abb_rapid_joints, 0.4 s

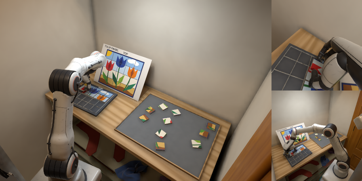R joints -14 23 88 20 74 -100, 591 281 49, -11 1 -99, 20 98 -1, 25, tips 24 33 156, 25 95 156, 9 64 89, -15 61 80, -31 59 72. Torso joints 357. Base. Camera -213 -435 858, 73 28 -62, 39 -92 4
MoveAbsJ [-14.4,23.0,88.2,19.6,73.9,-99.6], vmax, fine, tool0;
g_MoveTo 25.3;
Set_thumb [23.5,32.8,155.6];
Set_index [24.6,94.8,156.4];
Set_middle [9.1,64.0,88.7];
Set_ring [-14.6,60.8,79.8];
Set_little [-31.1,59.4,72.3];
Set_torso [357.2];
Set_base [0.0,0.0,0.0];

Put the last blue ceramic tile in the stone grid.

MoveAbsJ [-16.6,26.8,84.3,19.4,76.6,-103.3], vmax, fine, tool0;
g_MoveTo 10.0;
Set_thumb [24.1,40.6,152.8];
Set_index [25.3,86.9,153.5];
Set_middle [9.1,64.0,88.6];
Set_ring [-14.8,61.0,79.7];
Set_little [-30.3,59.0,72.7];
